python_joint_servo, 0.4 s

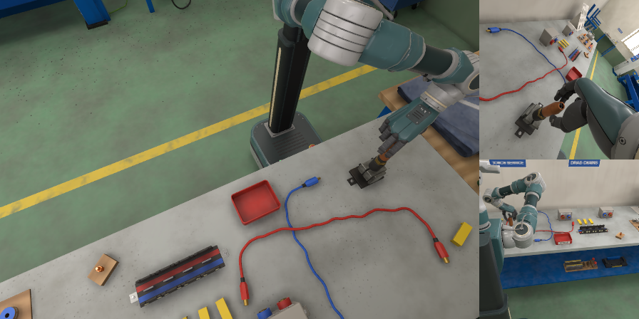R joints 115 18 -118 99 -86 102 -28, 516 -79 1002, 0 -2 -100, 19 -98 2, 31, tips 15 23 124, 24 70 125, 6 69 125, -10 40 66, -22 39 60. Torso joints 681. Base. Camera 667 -576 1608, -43 16 -89, 41 91 -3
arm.servo_j([2.000, 0.308, -2.062, 1.726, -1.509, 1.772, -0.492])
arm.gripper.move(0.031)
arm.move_thumb(0.015, 0.023, 0.124)
arm.move_index(0.024, 0.070, 0.125)
arm.move_middle(0.006, 0.069, 0.125)
arm.move_ring(-0.010, 0.040, 0.066)
arm.move_little(-0.022, 0.039, 0.060)
torso.move(0.681)
base.move(0.000, 0.000, 0.000)

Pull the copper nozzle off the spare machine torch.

arm.servo_j([1.971, 0.302, -2.075, 1.727, -1.531, 1.752, -0.473])
arm.gripper.move(0.020)
arm.move_thumb(0.015, 0.029, 0.124)
arm.move_index(0.024, 0.064, 0.125)
arm.move_middle(0.006, 0.063, 0.125)
arm.move_little(-0.021, 0.040, 0.059)
